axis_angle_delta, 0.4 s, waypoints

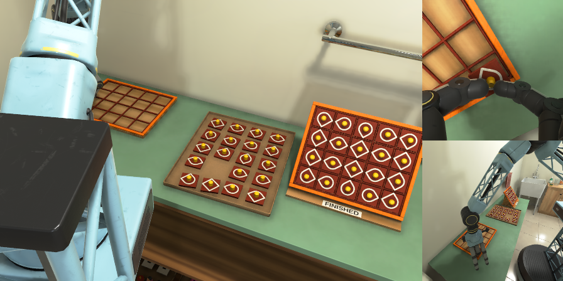R 729 252 48, -5 6 -100, -60 80 7, 6, tips 0 -17 158, 30 111 168, 0 11 160, -30 111 167. Camera -282 -245 772, 76 4 -64, 9 -100 4

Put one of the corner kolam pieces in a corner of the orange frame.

position: 0.0 -0.1 -0.2; rotation: 0.92 -0.15 0.37 0.4; gripper: 0.0; thumb: 0.0 0.1 -0.1; index: 0.0 0.0 0.0; middle: 0.0 -0.3 -0.1; ring: 0.0 0.0 0.0
